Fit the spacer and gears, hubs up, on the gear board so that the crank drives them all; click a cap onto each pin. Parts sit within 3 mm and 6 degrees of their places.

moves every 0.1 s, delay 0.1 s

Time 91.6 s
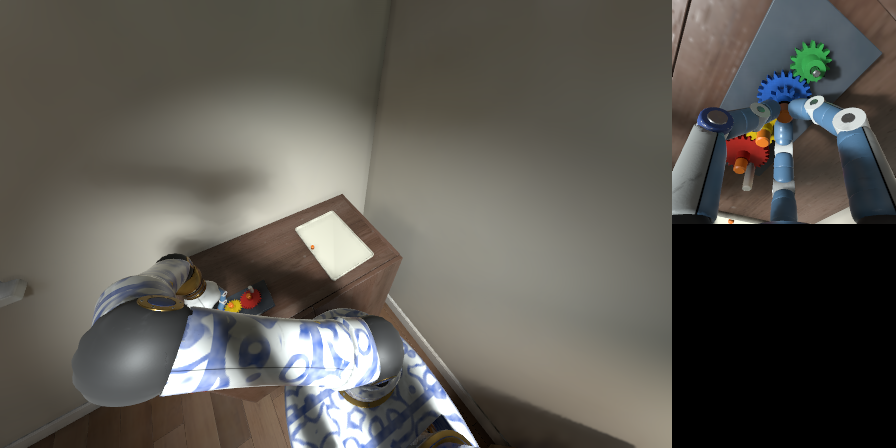C548 R408674315499600501442499581009t500488645i512506645m490506645e451562265

R500504500
R500507500
R500507500
R500505500i480486486
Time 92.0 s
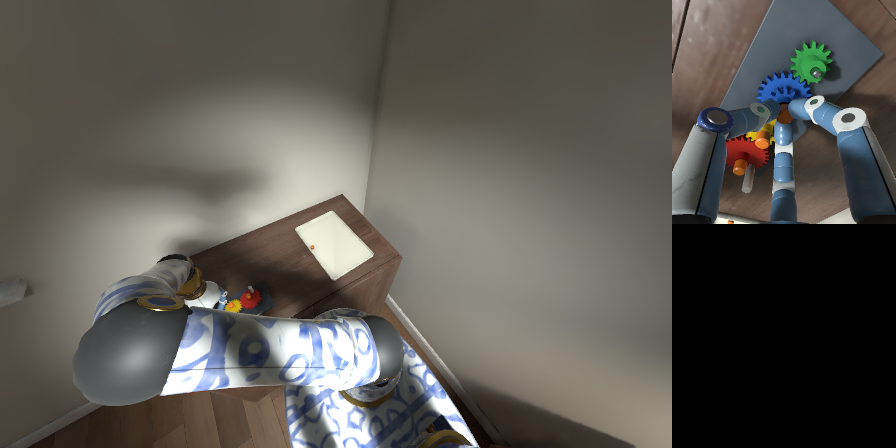C548 R407674315499600501442499581009t500488645i512506645m490506645e451563265

R500500500t500517490m520488486
R500496500i479486485
R500496500
hold
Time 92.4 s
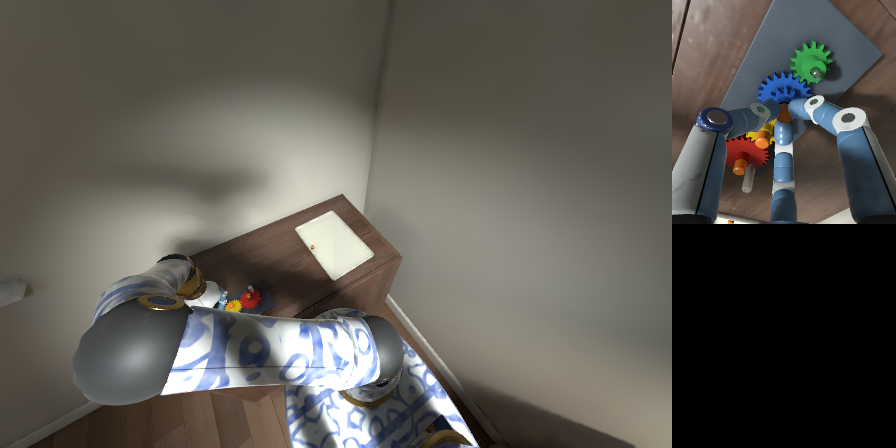C548 R408674315499600501442499581009t500488645i512506645m490506645e451562265

hold
R500498500t500509496i489493494m511494494
R500499500t500501500i499500500m501500500
Rt500499500i501500500m499500500
Rt500499499i501501499m499501499
Rt500498499i501501499m499501499
Ri502501499m499501499
R501499500t500499500
R501491500i501500500m498501500
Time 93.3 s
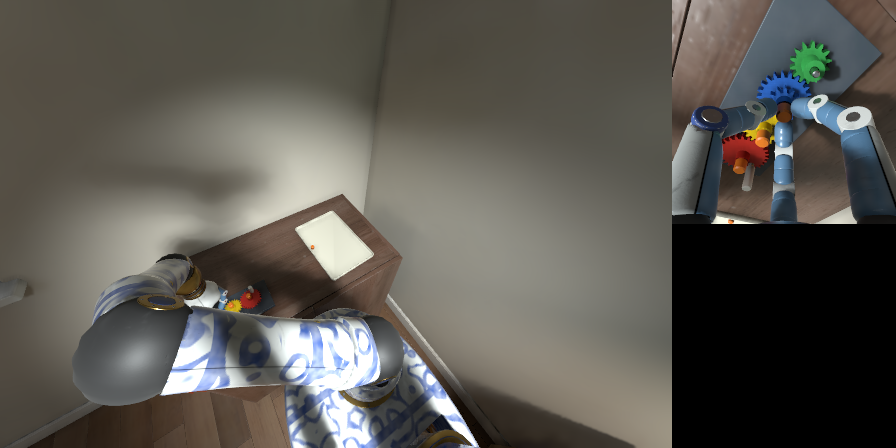C548 R408674315499600501442499581015t500484645i514508645m487507645e451562265

R502483502t500496501i503501501m496502501
R510481509500503500500i503502501m496503501
R521485519500505500500t500496501
R531490528500507500500m498501501e508490512
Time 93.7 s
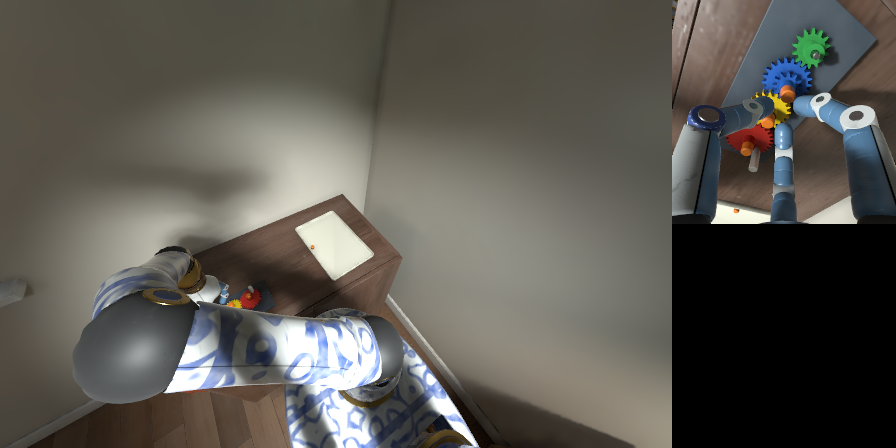C548 R410667317499600501444498583022t500481646i517509646m484510646e454559265

R536495533499507499500i501501501e506492516
R538499535499507499500e504494520
R539501536500507500500e504495522
R539502536500507500500
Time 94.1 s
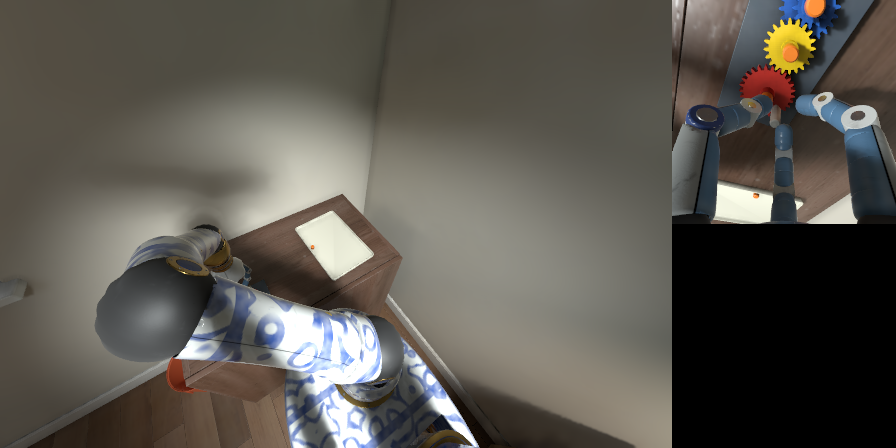C548 R423665329499600500452499587025t500479647i518511647m482510647e457555272

R539503535500507499500
R539504535500507499500
R539504535500507499500
R539504536501508500500e501504527
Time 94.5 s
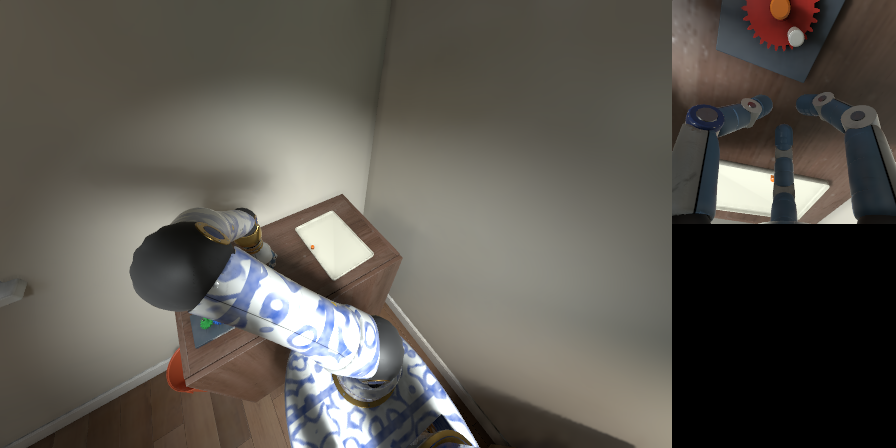C548 R442667346499600500462500592026t500479647i518511647m482510647e459553283

R538505536501508500500
R538506535500507499500
R538506535500507499500
R539506535500507500500
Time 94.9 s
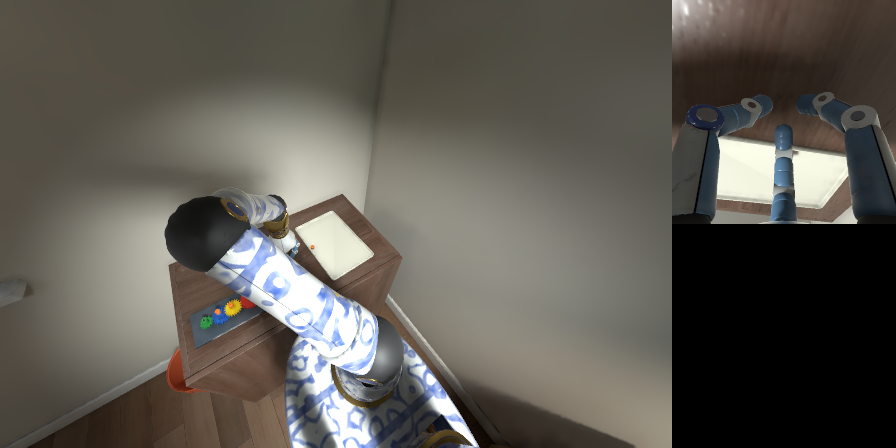C548 R458669361500600500472500596026t500479647i518511647m482510647e460555296

R539507534501507500500e504511533
R536507533501507500500e503513530
R531508529500507499500
R525508523500507499500
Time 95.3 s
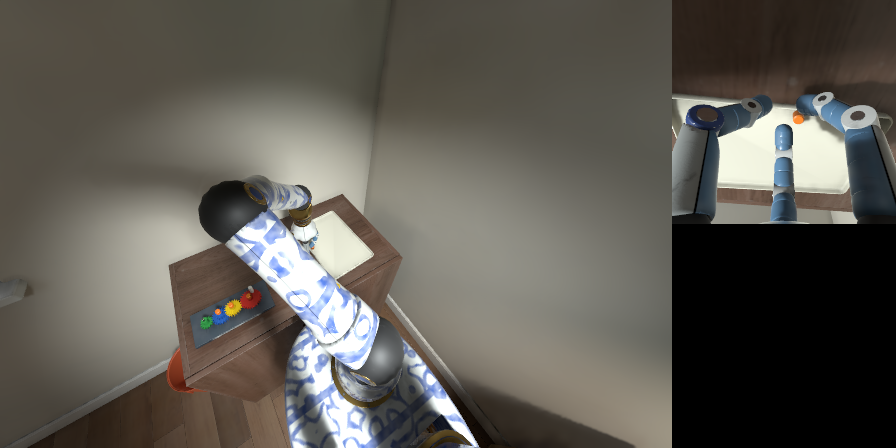C548 R474672375500600500482500598026t500479647i518511647m482510647e462560310

R518508517501507500500
R510505509
hold
hold
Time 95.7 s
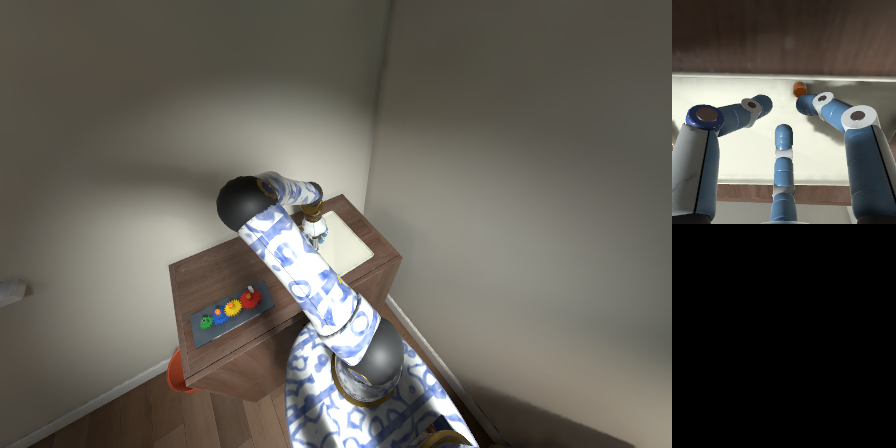C548 R480675381500600500490500599026t500479647i518511647m482510647e464564318

hold
R500505499
R500509499
R500510499
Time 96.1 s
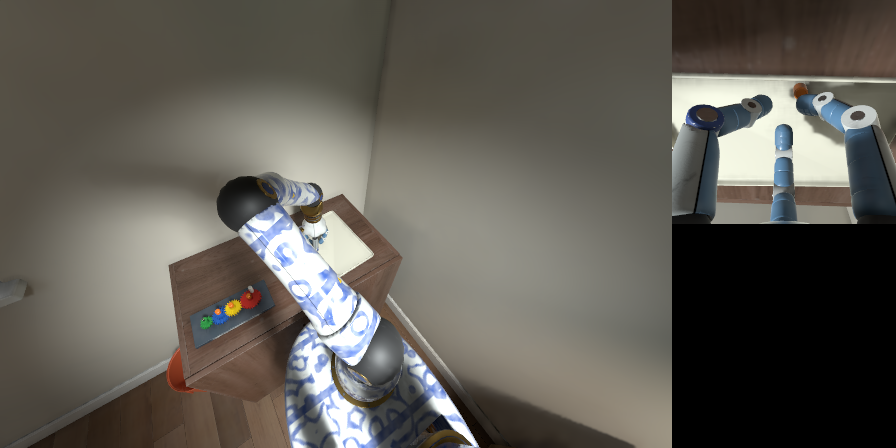C548 R480677381500600500490500599026t500479647i518511647m482510647e464564318

R501508500
R501506500
R500505500
hold
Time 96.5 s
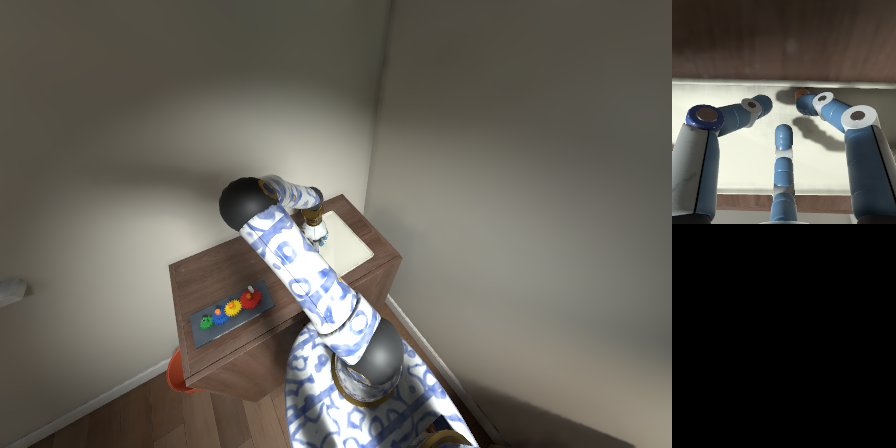C548 R480680381500600500490500599026t500479647i518511647m482510647e463566320

hold
hold
R503501502
R506501503
R508501504
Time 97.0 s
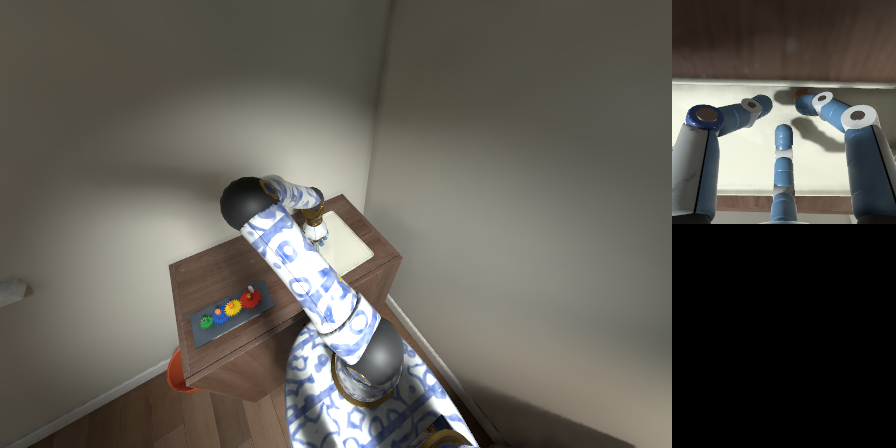C548 R481680381500600500489500599025t500479647i518510646m482510647e464566320

R508501504
R508501505
R507500505
R505498503i500502501
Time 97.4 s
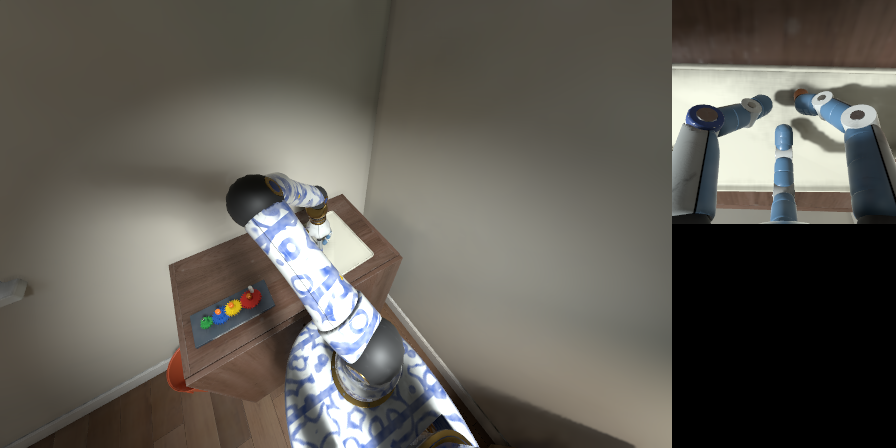C548 R484680383499600500489500599025t500479647i518509646m482510647e465566322

R501494502t500501500i499501500m501500500
R491492504i499500500
R483492506
R486495505
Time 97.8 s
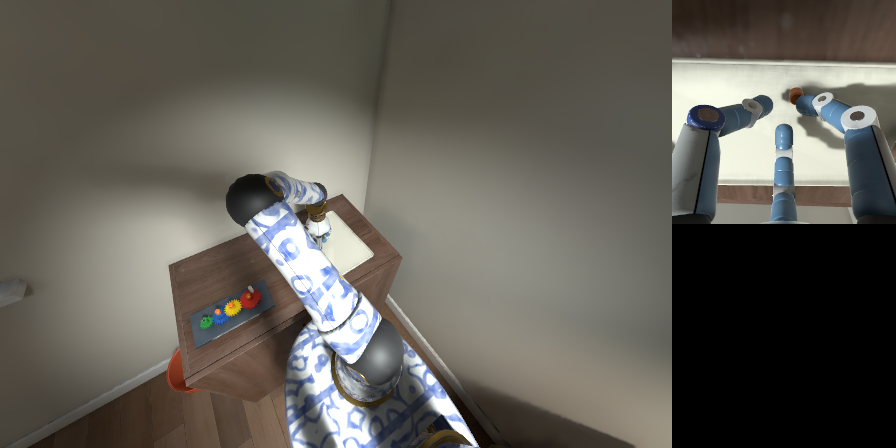C548 R482678385500600500490500599024t500480647i518511647m483510647e465566322

Re495504498
hold
hold
R500506501
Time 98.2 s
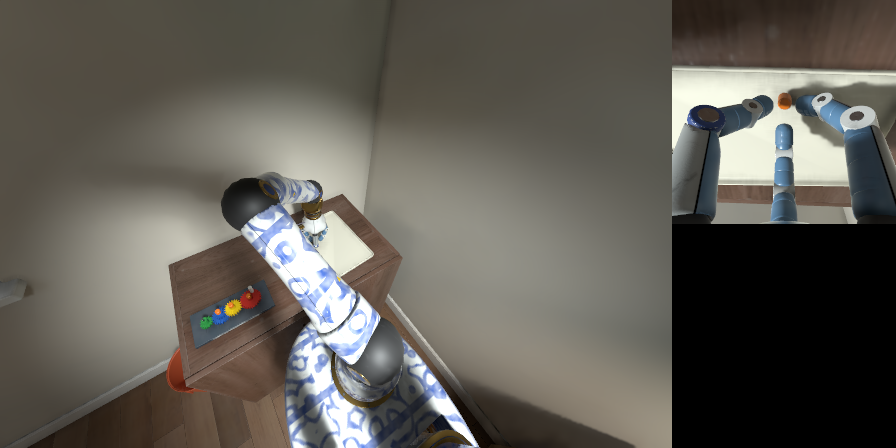C548 R480677385500600500490500599024t500480647i517511647m483510647e463567321

R501513501
R501515501
R501512500t500503500i498498500m502498500
R500508500t500505500i496497500m504497500
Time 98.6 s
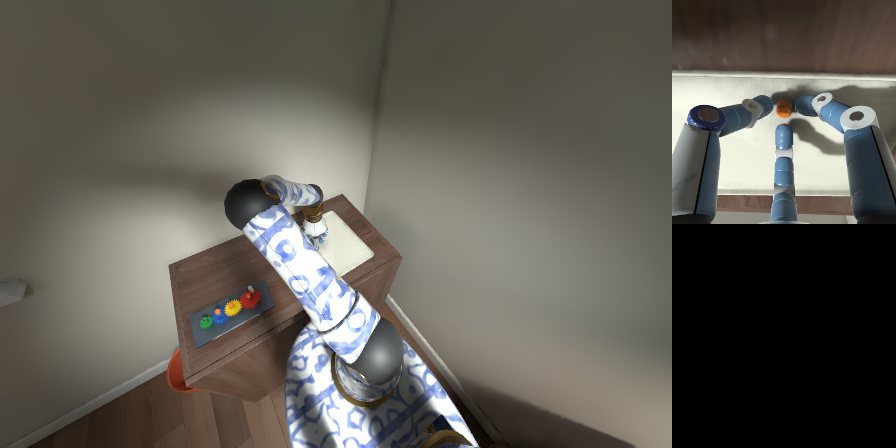C548 R480682386500600500490500599024t500480647i517510647m483510647e463569323

R500505500t500505500i495497500m504497500
Rt500505500i495497500m505498500
Rt500505498i493496497m507496497
R500502500t500514492i482490488m518490488
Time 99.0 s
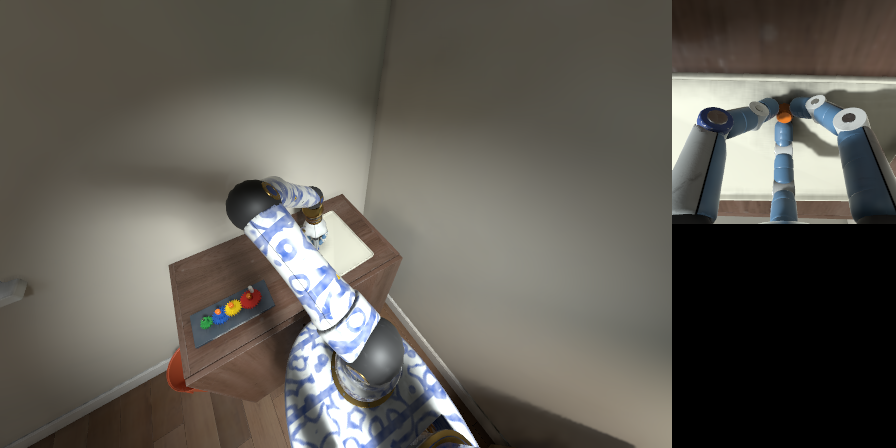C548 R480683386500600500490500599014t500486647i513507647m487507647e463570324

Rt500520488i475486482m525486482
Rt500516491i479488486m521488486
Rt500515492
R500499499i480489487m520489487
R498492498500499500500t500514492
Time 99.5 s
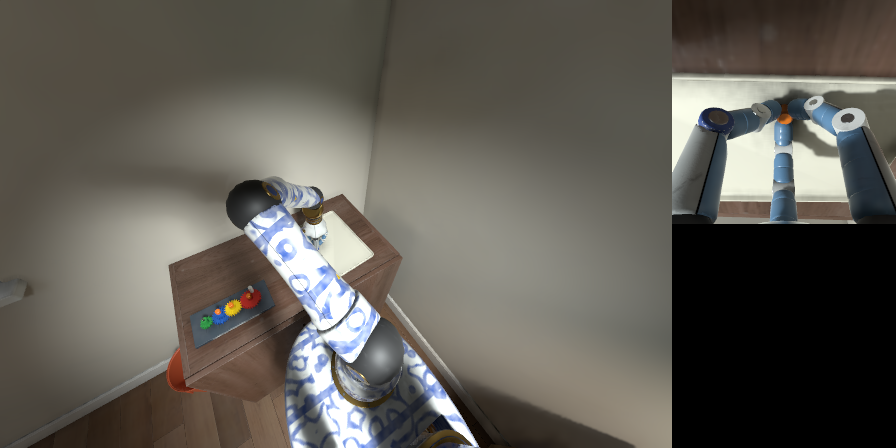C548 R480683386500600500490500599009t500488645i511506645m489506645e463570324

R495484495500497500500
R488477488500496500500
R481475481500496499500
R472477474500496499500e491483466
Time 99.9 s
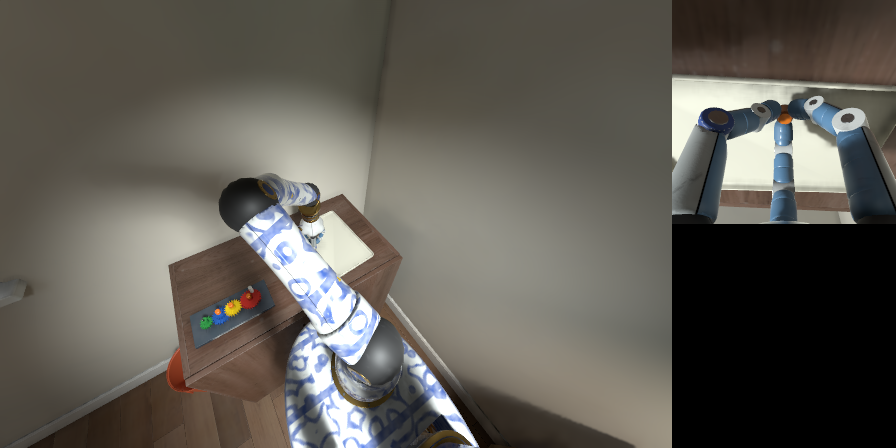C548 R477676382500600501485499599009t500488645i511506645m489506645e463566320

R466481469499496500500e490485463
R463485465499496500500
R462488464500496500500
R462491464500496499500
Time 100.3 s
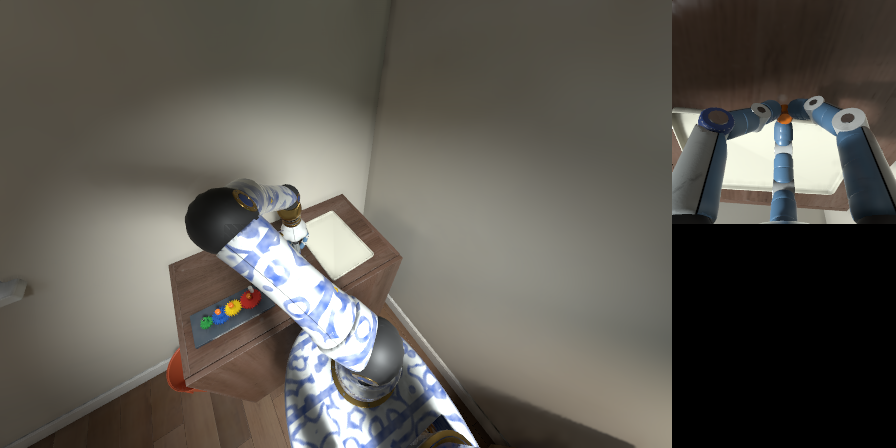C548 R462669369500600501480499598009t500488645i511506645m489506645e460559305

R462494464499496499500
R461495464499496500500e493497468
R462496464499496500500e494499468
R462497464500496500500e495500470
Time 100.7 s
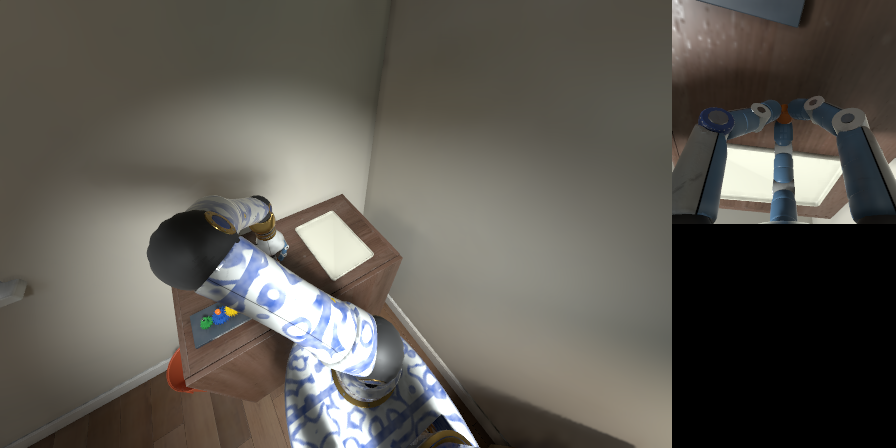C548 R446666354501600501474499597009t500488645i511506645m489506645e457556290

R462498464500496500500e496501472
R461499464500496500500e496502474
R461500464499496500500e495504475
R461501464499496500500e495506476
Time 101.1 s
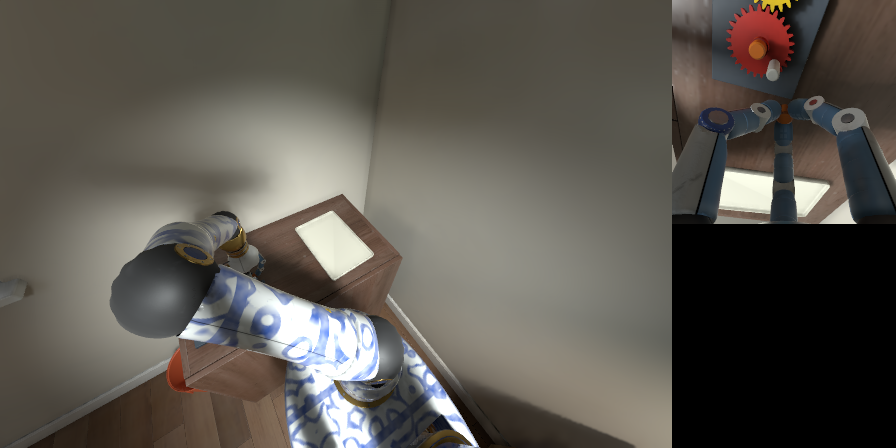C548 R430665339501600501468499595009t500488645i511506645m489506645e455556278

R461501464500496501500e495507477
R462502464500496501500e495509478
R462503464500496500500
R464504467500496500500
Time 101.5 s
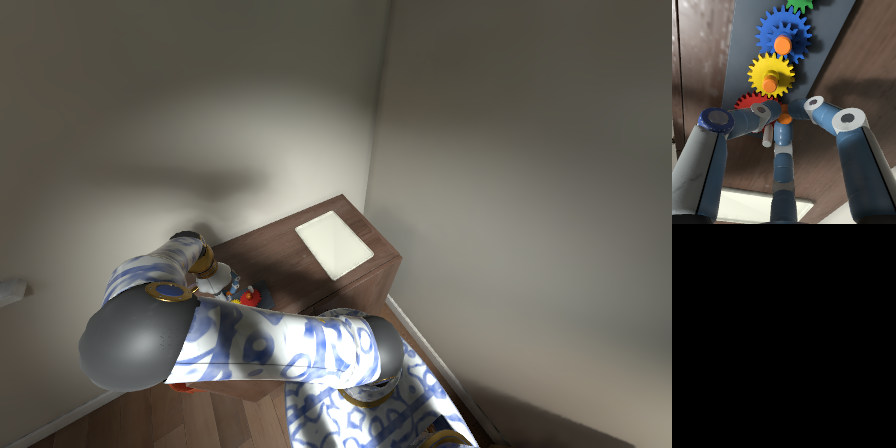C548 R414666323501600501463499593009t500488645i511506645m489506645e453559267

R468505470499496500500
R475506476499496501500m521490487
R482506483500497501500
R490504491
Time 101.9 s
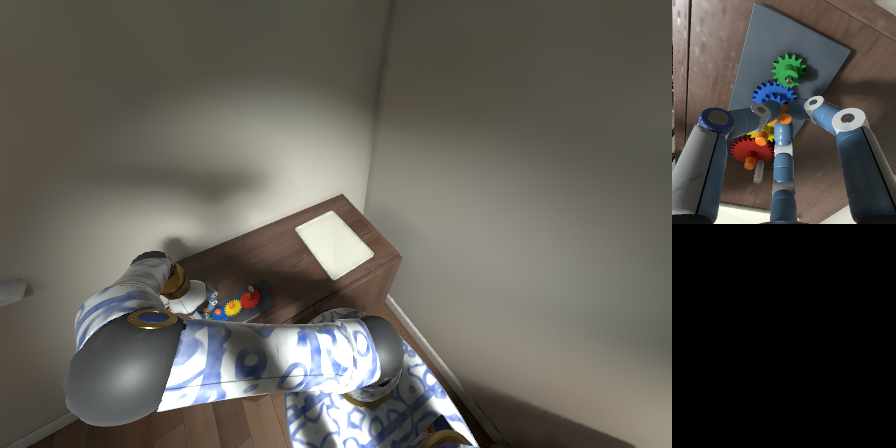C548 R401668312502600501458500591009t500488645i511506645m489506645e450564262

R497501497500499500500
hold
hold
R496503496500500501500
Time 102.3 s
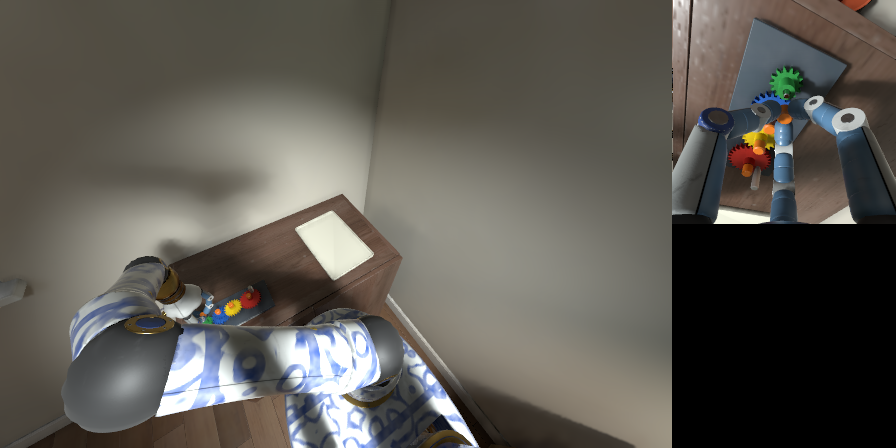C548 R400669310502600501457500590009t500488645i511506645m489506645e449565261

R493506492501500502500
R495507494
R500506499
R501506502e497504499
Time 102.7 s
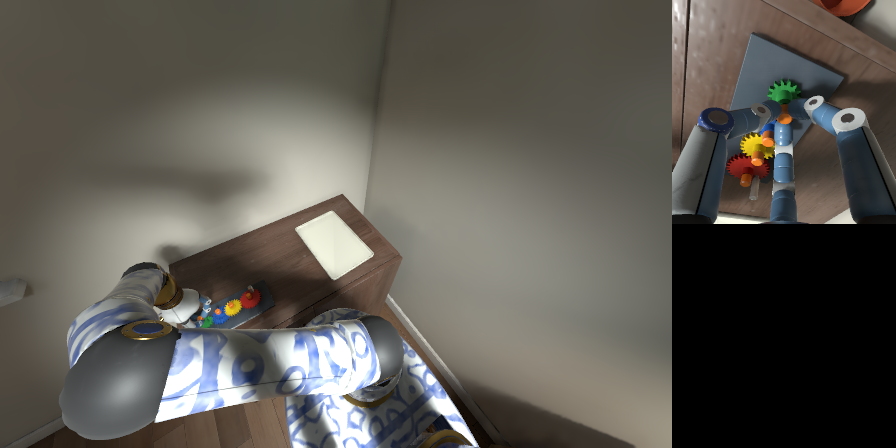C548 R398671308500600502457498590009t500488645i511506645m489506645e449566260

R501506501e496505498
R500504500
hold
hold
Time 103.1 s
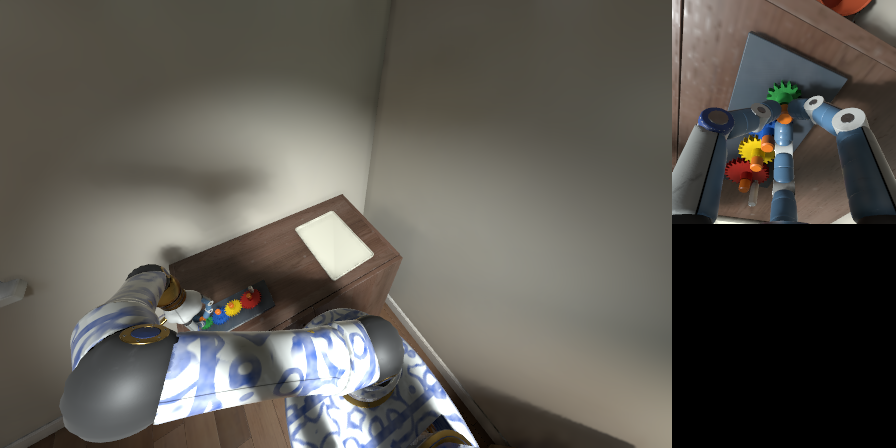C548 R398674309500600502457498590009t500488645i511506645m489506645e448568259

R500504500
R500507500
R500506500
hold
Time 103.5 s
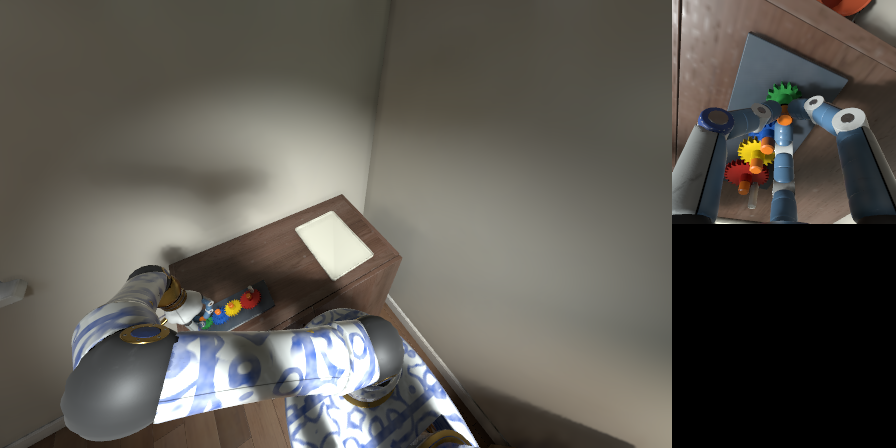C548 R398674309500600502457498590009t500489645i511506645m489506645e447568259

R500500501t500514492i479490486m522489485
R500495501
hold
R500496500
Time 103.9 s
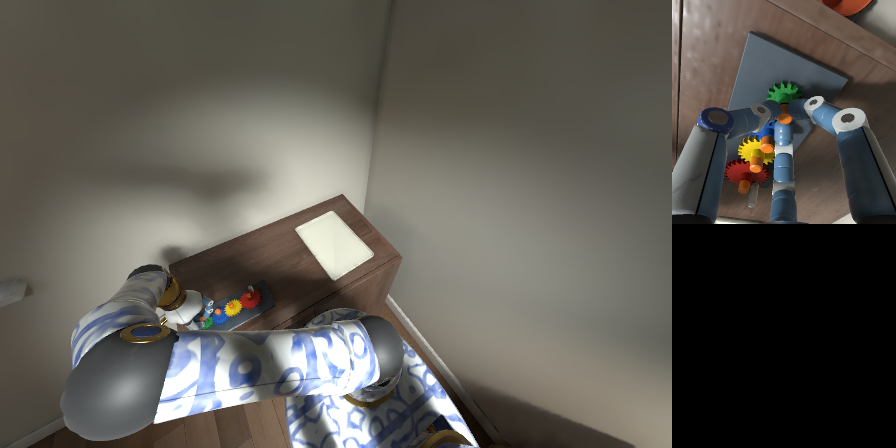C548 R398674308500600502457498590009t500488645i511506645m489506645e448568259

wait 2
R500498500t500511494i483492490m517492490
R500499500t500504498i494497497m506497497
Rt500499500i501500500m499500500
Rt500499500i501501500m499501500
Rt500499500i501501500m499501500
Rt500498499i502501499m499501499
Rt500500499i500500499m500500499
R501493500t500494500i505503500m495503500
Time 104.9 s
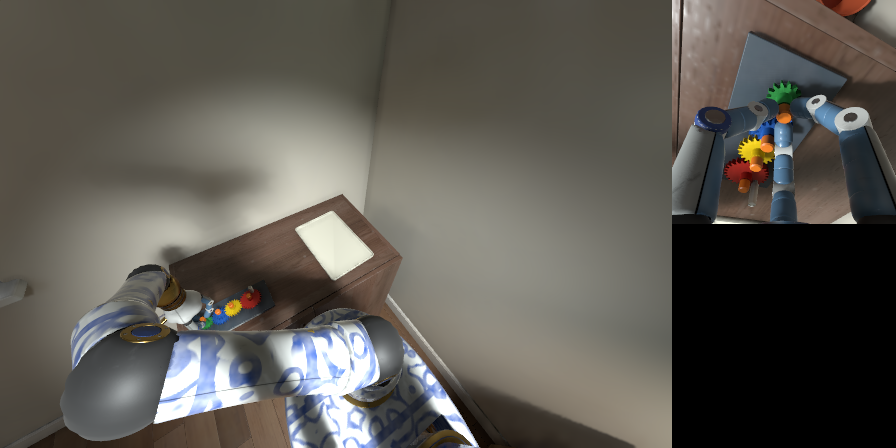C548 R398674309500600502457498590014t500485646i513508646m486508646e448568259

R502484499t500487501i511506501m490506501
R504473497t500482501i515509501m485509501
R506465496t500483501i515509501m485509501
R506460496e518482494
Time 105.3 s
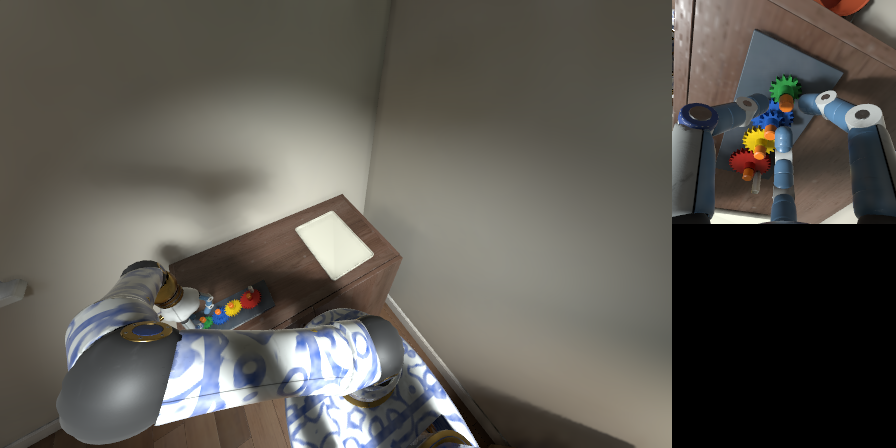C548 R398669308500600502457498590031t500476646i520511646m480511646e451564259

R507459495e518483494
R506465495
R505472497
R503484498
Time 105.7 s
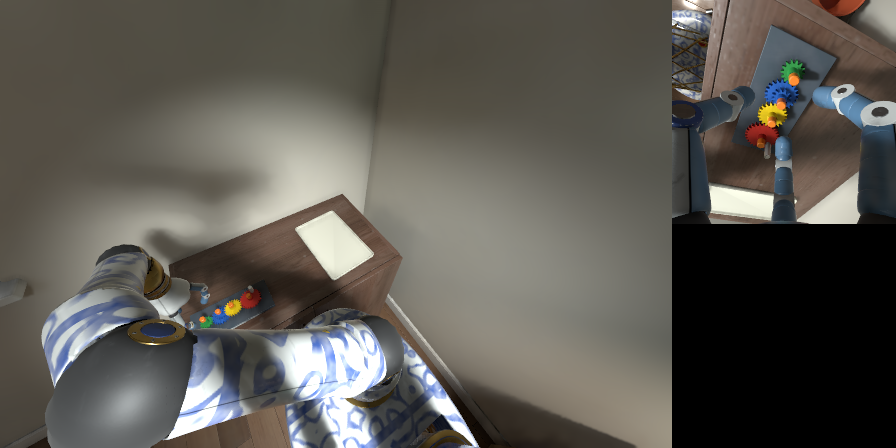C548 R401651306499600502457498590059t500462647i532519647m468519647e459556257

hold
R500499500
hold
hold
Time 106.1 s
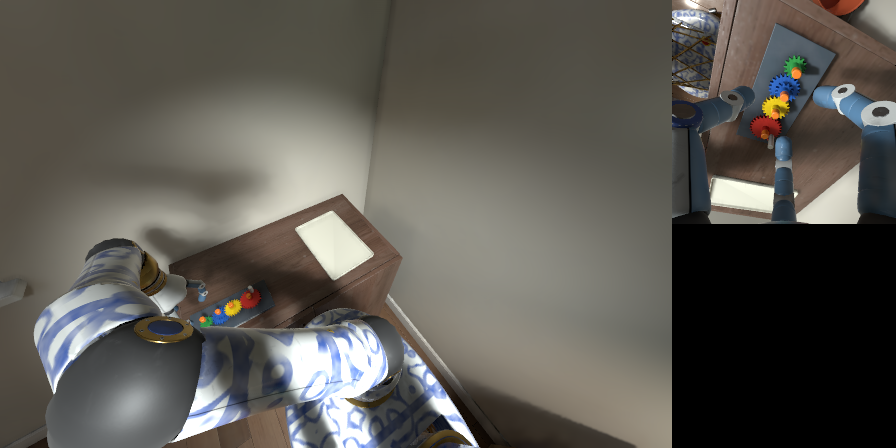C548 R402647306500600502457498590059t500462647i533519647m467519647e461554256

hold
hold
hold
hold
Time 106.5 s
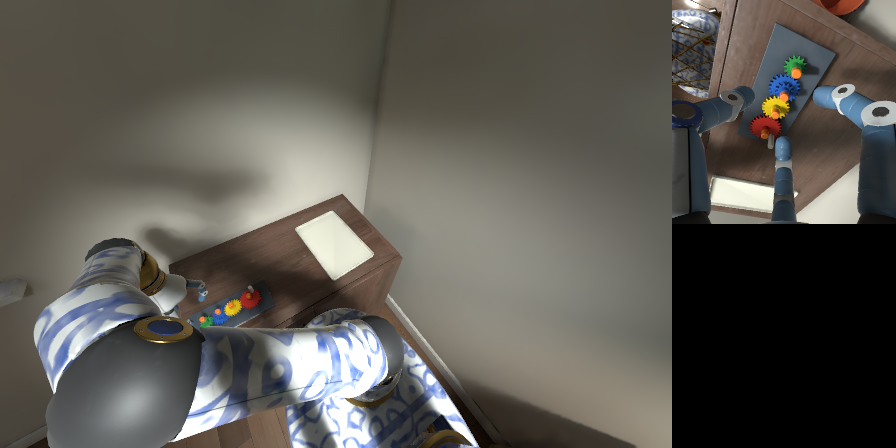C548 R402647306500600502457498590059t500462647i533519647m467519647e461554256

hold
hold
hold
hold
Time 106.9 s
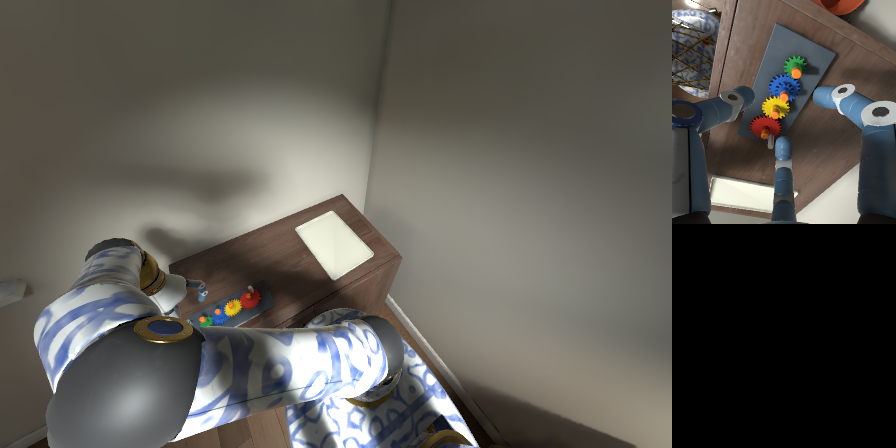C548 R402647306500600502457498590059t500462647i533519647m467519647e461554256

done
